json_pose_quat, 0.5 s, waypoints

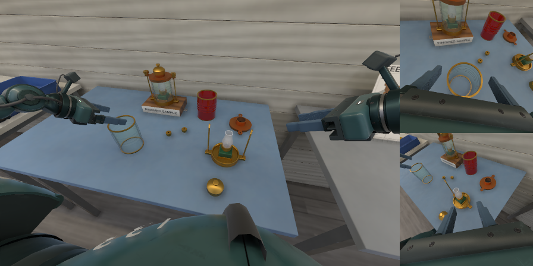R 427 -157 263, 49 58 -65, 77 -64 0, 48. L 450 415 172, 67 -34 -66, -45 -89 1, 109. Base. Head 13 44. Camera 109 18 489, 70 16 -69, 22 -98 0
{"right": {"position": [0.427, -0.157, 0.263], "rotation": [0.174, -0.824, -0.384, -0.379], "gripper": 0.048}, "left": {"position": [0.450, 0.415, 0.172], "rotation": [0.100, 0.887, -0.208, 0.399], "gripper": 0.109}, "base": [0.000, 0.000, 0.000], "head": [0.223, 0.769]}

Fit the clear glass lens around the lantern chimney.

{"left": {"position": [0.457, 0.407, 0.142]}}
